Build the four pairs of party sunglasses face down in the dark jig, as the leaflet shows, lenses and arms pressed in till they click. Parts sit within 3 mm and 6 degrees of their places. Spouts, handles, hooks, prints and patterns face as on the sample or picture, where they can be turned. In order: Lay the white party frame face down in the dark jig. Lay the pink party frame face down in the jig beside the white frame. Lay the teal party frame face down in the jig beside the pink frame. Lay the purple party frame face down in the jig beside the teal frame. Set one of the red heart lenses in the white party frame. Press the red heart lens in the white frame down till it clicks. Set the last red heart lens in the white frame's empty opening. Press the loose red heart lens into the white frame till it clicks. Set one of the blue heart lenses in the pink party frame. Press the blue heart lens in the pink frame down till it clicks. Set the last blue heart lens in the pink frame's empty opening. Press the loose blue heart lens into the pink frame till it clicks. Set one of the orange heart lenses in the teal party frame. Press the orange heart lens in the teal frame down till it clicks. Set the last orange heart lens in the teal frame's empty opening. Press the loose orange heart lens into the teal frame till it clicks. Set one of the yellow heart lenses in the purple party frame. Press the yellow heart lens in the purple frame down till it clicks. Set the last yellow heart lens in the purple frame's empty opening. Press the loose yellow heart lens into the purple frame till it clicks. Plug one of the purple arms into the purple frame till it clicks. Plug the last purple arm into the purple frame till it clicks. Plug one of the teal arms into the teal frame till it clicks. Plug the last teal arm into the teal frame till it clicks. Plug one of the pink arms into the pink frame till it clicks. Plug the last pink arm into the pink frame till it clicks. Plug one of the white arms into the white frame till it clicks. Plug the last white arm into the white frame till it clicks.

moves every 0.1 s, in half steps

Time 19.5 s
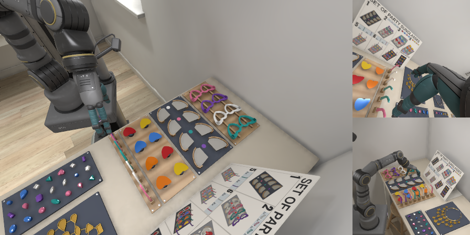C555 R457581314500600500521500402081t513490603i518589604m503590605e380538378

R498500498
B499503502
B495511508
B489522516
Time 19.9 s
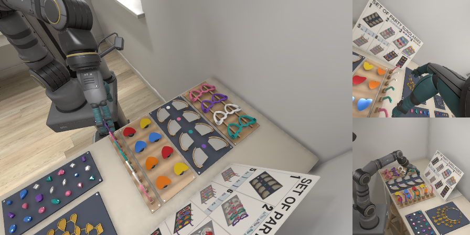C555 R459581315500600500522500402081t513490603i518589604m503590605e382538379

B483532524
B478541530
B474548536
B471554540
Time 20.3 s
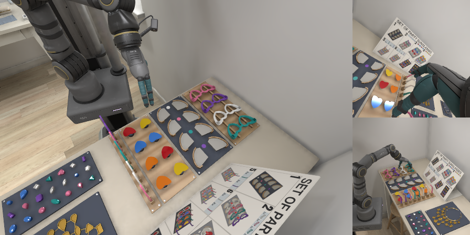C555 R483581339500600500531500405081t513490603i518589604m503590605e397538392

B469557543
B469558544
R498498500 B469557543
B471554541
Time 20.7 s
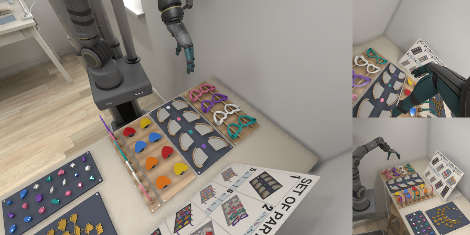C555 R510581373500600500543500410081t513490603i518589604m503590605e418538414

B474549537
B478542532
B482534525
B488524517
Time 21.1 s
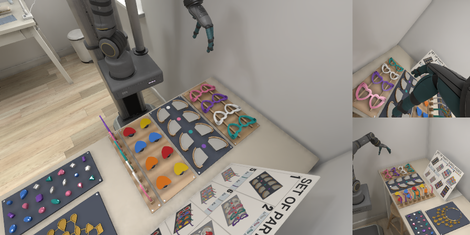C555 R525581396500600500550500414081t513490603i518589604m503590605e432538432

B494513509
hold
hold
hold
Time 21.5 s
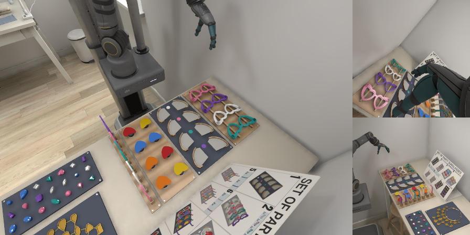C555 R527581400500600500552500414081t513490603i518589604m503590605e434538435

hold
hold
hold
hold
hold
Ri501500500
Rm501500500
Ri502500500m502500500
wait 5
R498502498
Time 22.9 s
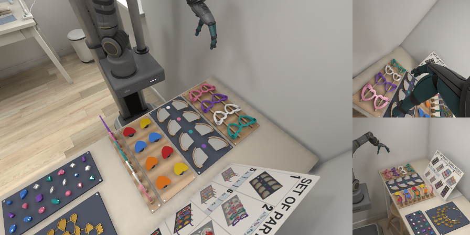C555 R528581400500600500552500414081t513490603i520589604m505590605e434538435

R499512494505500503500
R501532488512502509500
R502556480523504515500
R504582474535506520500
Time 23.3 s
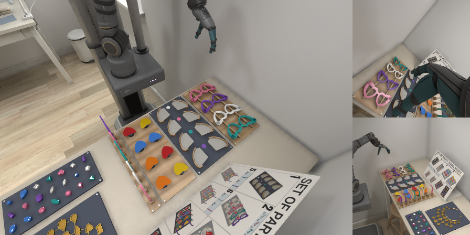C555 R528585399496600505551506414081t513490603i520589604m505590605e437538434

R502604470544508522500e568514478
R501622465550510523500e585520477
R502632462553512522500e598530480
R504636454553514520500e608542482
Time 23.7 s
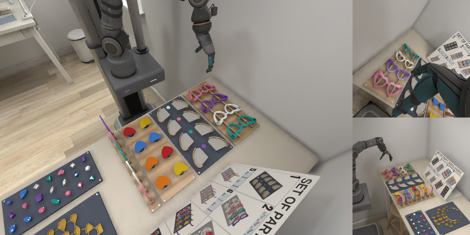C555 R528603395484594531544535417081t513490603i520589604m505590605e449541430

R507632446548516512500e616554486
R512622435540516505500e618566493
R520606425526514493500e616578501
R527586414511508486500e610588509
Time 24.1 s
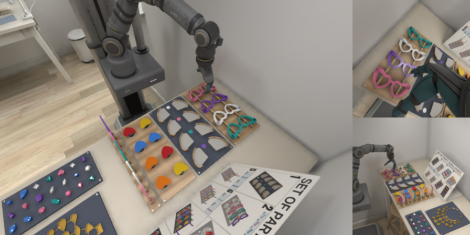C555 R530623386483582554535556425081t513490603i520589604m505590605e468550429

R534562407494502478500e602596520
R541538403479496475500e593602526
R545516405466492476500e581606534
R546494412456488478500e570606538
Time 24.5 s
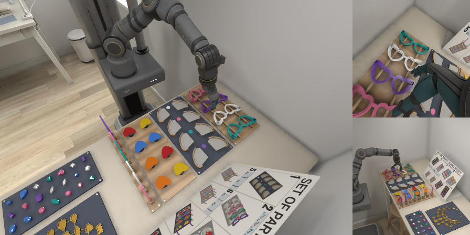C555 R536632372492587549541548422081t513490603i520589604m505590605e483566432

R545476426450486483500e557602541
R545460442448484485500e544596542
R545452463449484489500e532586542
R545448479453484490500e522576540
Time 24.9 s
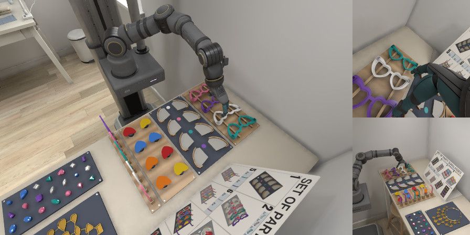C555 R543628360497597523550522416081t513490603i520589604m505590605e491581438

R542450493459484491500e515564534
R538458502467486493500e510554529
R529468506477488495500e506540522
R520480504484492497500e503524513
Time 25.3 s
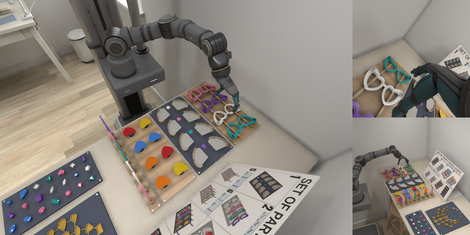C555 R550621359499600503558503418081t513490603i520589604m505590605e493591443

R510490502e503514505
hold
hold
hold
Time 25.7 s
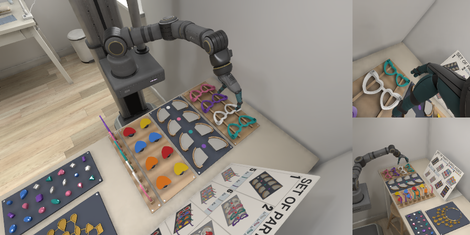C555 R552620360500600500559500419081t513490603i520589604m505590605e494592444

hold
hold
hold
R497498497
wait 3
R504518501t500501500i500497501m500499500
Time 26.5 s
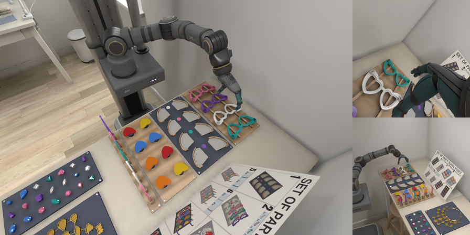C555 R551619360500600500559500419081t513490603i520589604m505590605e494592444

R509542506t500506501i500491501m500493500
R516572510t500511501i500486501m500488500
R522590513498500500500t500515501i500488500m500488500e503548515
R520592511t500513500i500490500m500488500
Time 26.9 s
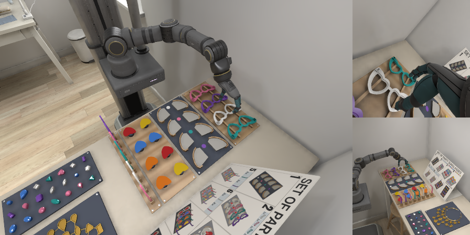C555 R554630361500600499559499419062t513502605i520575605m505578605e494596445

R518584510t500512500i500489500m500488500
R513564507498500498500t500512500i500488500m500488500
R507548506t500513500i500489500m500488500
R503528503t500505500i500498500m500498500
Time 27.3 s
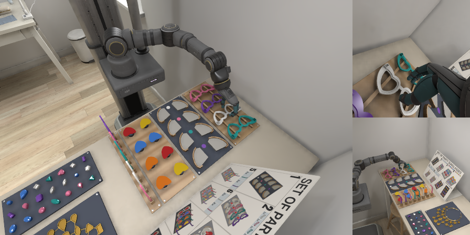C555 R556641363501600499559498419034t513516605i520562606m505564605e494602447

Rt501519496i499491498m500491498
Rt500501500i500497500m500496500
Rt500506499i500495499m500495499
Rt502519493i499488497m500489496
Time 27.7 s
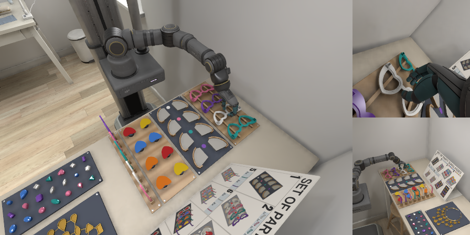C555 R557642363501600498559498419022t513523604i520557605m505559605e494603447

Rt500497500i500501500m500500501
R498500498
R498512498t499487504
R500522498
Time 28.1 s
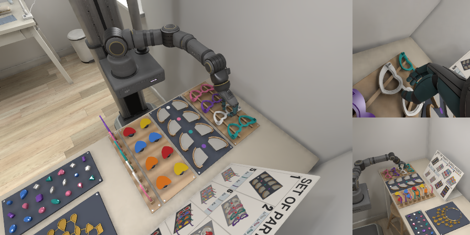C555 R557643363501600498559498419025t513521604i520558605m505559606e494603447

R500526498
R500522498
hold
hold
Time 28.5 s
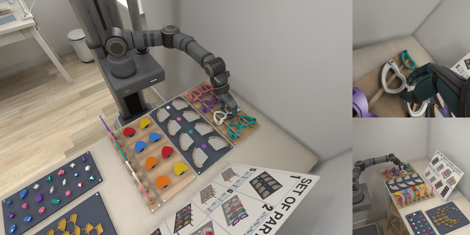C555 R557646363501600499559498419026t513520605i520558605m505559606e494604447

hold
Rt500505500i500498501m500496500
Rt500507500i500496501m500494500
Ri500495500m500494499
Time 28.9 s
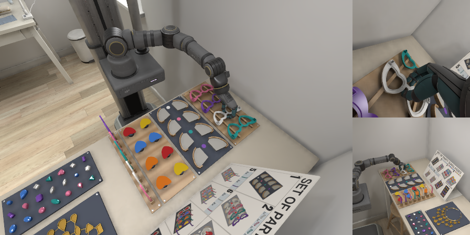C555 R557646363501600498559498419021t513523605i520557606m505556606e494604447

Rt500506499i500493499m500494499
Rt500506500i500493500m500494500
Ri500499500m500499500
Rt500506500m500501500
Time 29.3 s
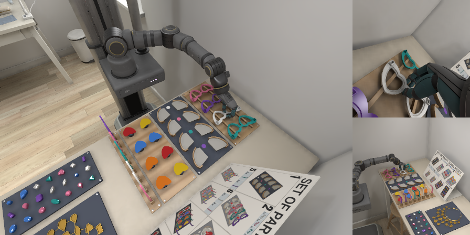C555 R557646363501600498559498419012t513527605i520552606m505552606e494604447

Rt500508499
Rt500508499
Rt500505498i500497499m500497499
Rt501508497i500494498m500495498
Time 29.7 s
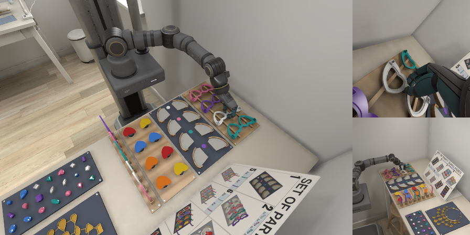C555 R557646363501600498559498419010t512531605i520554606m506553606e494604447

Rt501511496i499492498m500493497
R498498500t501512495m499493497
R498492500m499494498
R496482499t501511496
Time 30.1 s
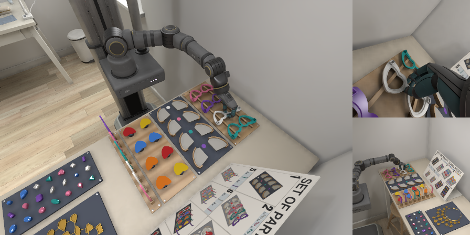C555 R557646363501600499559498419007t512532604i519552605m505552605e494604447

R485470501e500494508
R467464501e496490520
R431468508e491490541
R397476511e485488558
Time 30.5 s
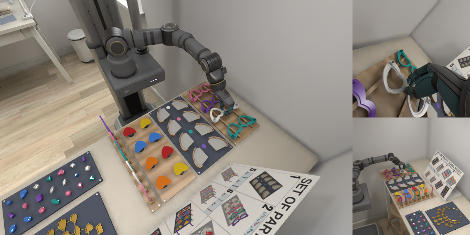C555 R551641363501600498559498419007t512532604i519552605m505552605e494603450

R370486515e482488564
R355492516e481488561
R349498517
R347498518
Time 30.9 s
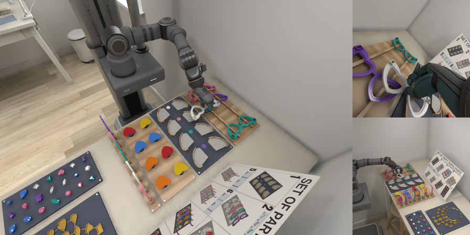C555 R529640366502600498559497419007t512532604i519552605m505552605e490601460

R347500518
R349502519e483488529
R357506516e488494520
R372512513e493498515
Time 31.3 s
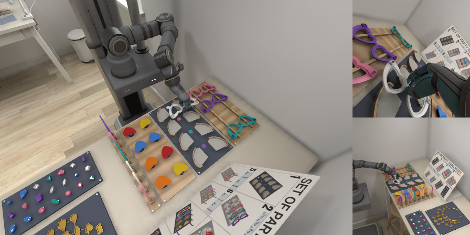C555 R505640368502600498559497419007t512532604i519552605m505552605e488599466

R404516510e497502503
R435520506e500502502
R465518503
hold
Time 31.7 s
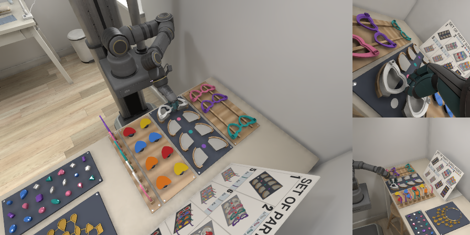C555 R495643369501600498559498419007t512532604i519552605m505552605e487599467

R492504498
hold
hold
hold
R500510498
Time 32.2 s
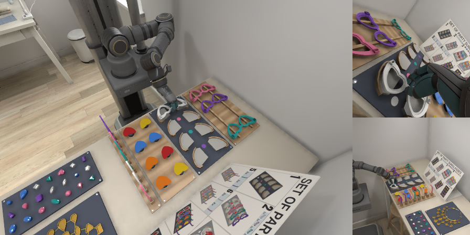C555 R495643369501600498559498419007t512532604i519552605m505552605e487599467

R503520497500498500500
R503522497
R501518496
hold
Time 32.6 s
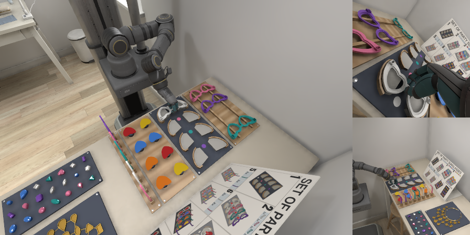C555 R495646369501600498560498420007t512532604i519552605m505552605e487600466

R498506498
hold
hold
hold
Re498482498
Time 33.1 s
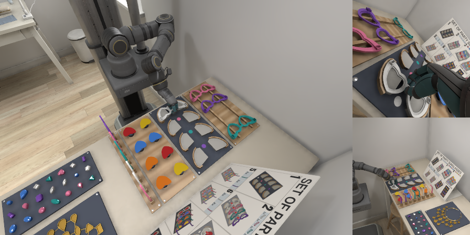C555 R495647369501600498560498420007t512532604i519552605m505552605e487600466

Re496452499
Re491420496
Re484400488
Re479394485
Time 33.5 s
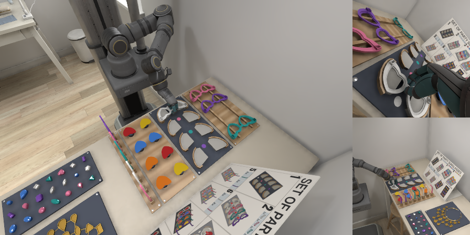C555 R495647369501600498560498420007t512532604i519552605m505552605e486590466

Re472394480
Re467396474
Rt500507498i500496499m500496499e465404472
Rt500502500i500499500m500499500e471426475
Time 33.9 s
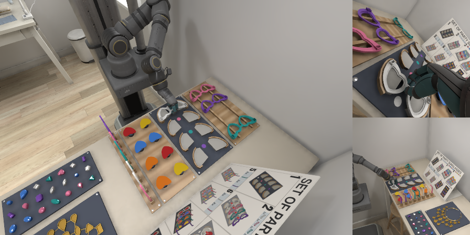C555 R495647369501600498560498420007t512532604i520552605m506552605e482573462

R498502500t500499500i500501500m500501500e478452481
R498504502t500499500i500502500m500502500e488476491
Rt500498500i500502500m500502500e495490497
R497504503t500497500i500503500m500503500
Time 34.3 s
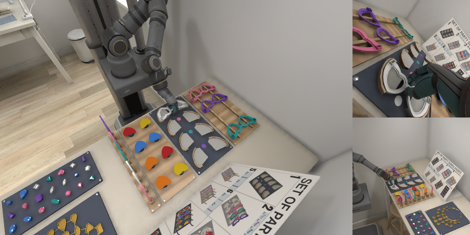C555 R495647369501600498560498420010t512531604i519554606m506554606e479567460

R495502503t500490500i500506500m500506500
R495494503t501486500i500508500m500508500
R500482502t501486500m500505500
R511466506t501493500i500502500m500501500
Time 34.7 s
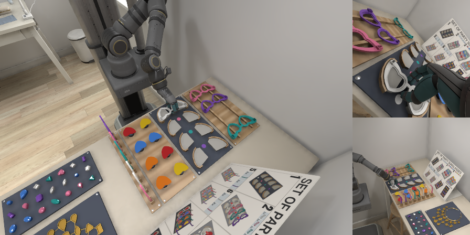C555 R494646370501600498560498420030t513518604i519562606m506561606e478567460

R527458518t500499500i500497500m500498500
R556464537t500502501
R582476555t500502501
R602488567t500502500
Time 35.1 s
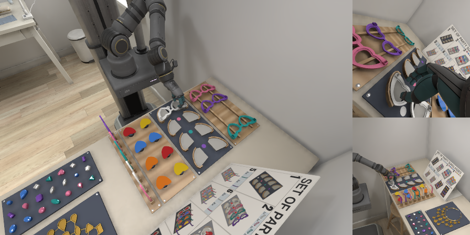C555 R503641376501600498560498420027t513519605i519559606m506559606e473565467

R609496575e479534561
R610500577e486542556
R609502575e489534543
R600504569e489514524
